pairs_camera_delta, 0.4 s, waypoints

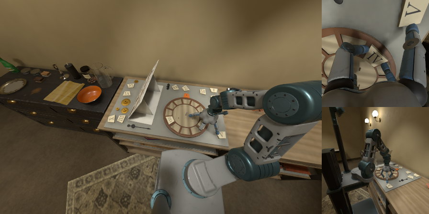R 299 120 757, 1 56 83, -63 64 -43, 55, tips 0 -37 158, 105 0 152, 0 37 158, -105 0 152. Base. Head 10 55. Camera 1557, 0 -57 -82

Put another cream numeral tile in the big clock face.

position x=+0 y=+1 z=+1 grip=+9 thumb thumb_x=+0 thumb_y=-5 thumb_z=+0 index index_x=+0 index_y=+0 index_z=+0 middle middle_x=+0 middle_y=+4 middle_z=+0 ring ring_x=+0 ring_y=+0 ring_z=+0 | base forward=+0 left=+0 turn_left=+0.0
